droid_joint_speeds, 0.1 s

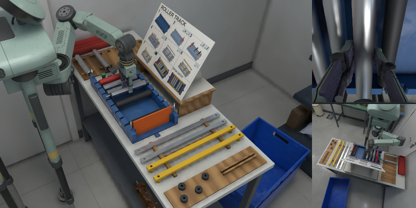R joints -65 108 74 136 66 88 107, 535 -39 89, 0 1 -100, 1 -100 -1, 31. Torso joints 618. Base. Camera 37 -1104 1076, 38 62 -68, 86 -52 1

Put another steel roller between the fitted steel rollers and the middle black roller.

[0.00, 0.00, 0.00, 0.00, 0.00, 0.00, 0.00, 0.83, 0.000, 0.000, 0.000, 0.00]
